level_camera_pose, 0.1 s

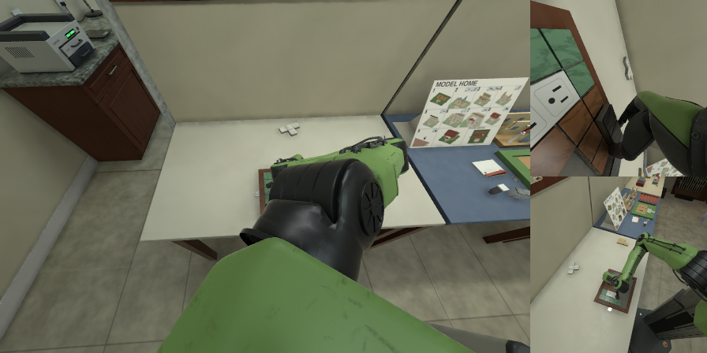R 167 645 428, 65 76 3, -3 -1 100, 20, tips 14 22 124, 15 70 126, 6 45 63, -10 43 56. Base. Head -59 58. Camera 683, 0 85 53, 100 0 0
R542661357565576503497499600020t500500500i500500500m500500500r500500500 B500500500 E500500

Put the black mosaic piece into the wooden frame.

R542661357565576502498499600023t500498500i500502500
